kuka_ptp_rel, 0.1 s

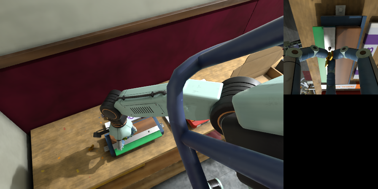R joints -46 22 92 -9 59 75, 348 365 76, 0 0 -100, 91 -42 0, 9, tips 0 -15 132, 9 5 132, -10 7 132. Torso joints 164. Base. Camera 2 374 783, 61 -18 -77, -31 -95 -3

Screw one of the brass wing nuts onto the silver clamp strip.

PTP_REL {A1 0.48, A2 0.71, A3 -0.18, A4 1.26, A5 -0.41, A6 1.18}
GRIP(0.0)
